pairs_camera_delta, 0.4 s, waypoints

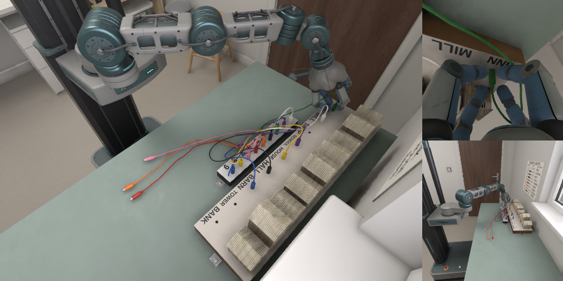R 404 -123 808, 50 63 60, 82 -57 -7, 28, tips 0 -24 158, 23 0 157, 0 23 157, -24 0 157. Camera 1404, -5 -60 -80

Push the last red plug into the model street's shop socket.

position x=-24 y=-35 z=-33 grip=+1 thumb thumb_x=+0 thumb_y=+1 thumb_z=+0 index index_x=-1 index_y=+0 index_z=+0 middle middle_x=+0 middle_y=+0 middle_z=+0 ring ring_x=+0 ring_y=+0 ring_z=+0
